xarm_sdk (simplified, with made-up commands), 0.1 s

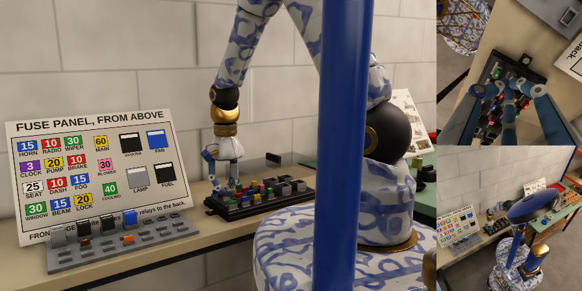R 410 140 63, 0 0 -100, 98 20 0, 0, tips 0 -8 147, 7 3 147, -6 3 147. Base. Camera -384 394 376, 94 -27 -22, -29 -96 -3
arm.set_servo_cartesian([410.2, 140.3, 63.5, -179.7, 0.2, 101.3])
arm.set_gripper_position(0)
arm.move_thumb(0.0, -8.1, 147.2)
arm.move_index(6.6, 3.4, 147.0)
arm.move_middle(-6.1, 3.1, 147.2)
base.move(0.0, 0.0, 0.0)

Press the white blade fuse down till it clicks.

arm.set_servo_cartesian([411.4, 140.8, 54.4, -179.9, 0.2, 101.3])
arm.move_thumb(0.0, -3.6, 145.2)
arm.move_index(0.7, 0.4, 144.2)
arm.move_middle(0.1, 0.1, 144.3)
base.move(0.1, 0.1, 0.0)
